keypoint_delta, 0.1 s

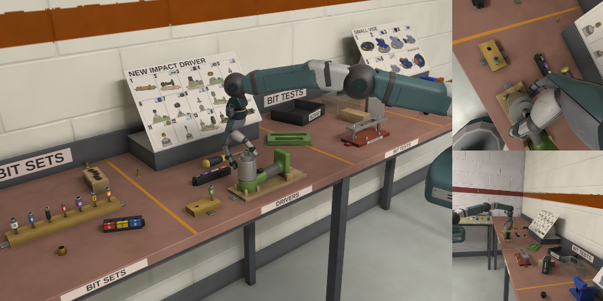R 35 573 1249, 49 80 -34, -66 60 45, 79, tips 15 0 124, 21 94 126, 4 94 126. Base. Camera 690, -2 40 92, 100 4 0

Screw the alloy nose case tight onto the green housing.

R487501464534503601515498529t500500500i500500500 B500500500
